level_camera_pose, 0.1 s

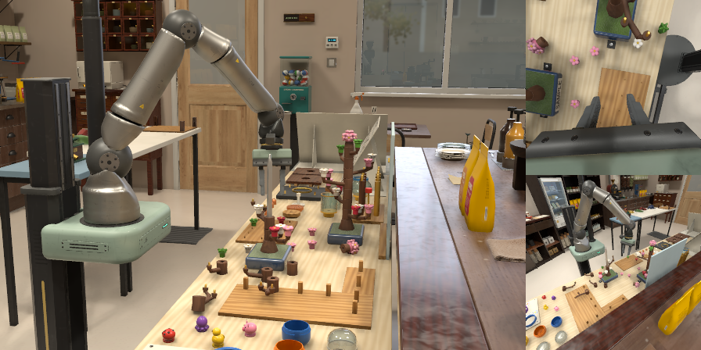R 29 384 1692, 2 97 -24, -100 1 -4, 44. Camera 526, 0 19 98, 100 0 0
R507596673502597476400501496044

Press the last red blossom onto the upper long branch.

R511601685502599484400502499044
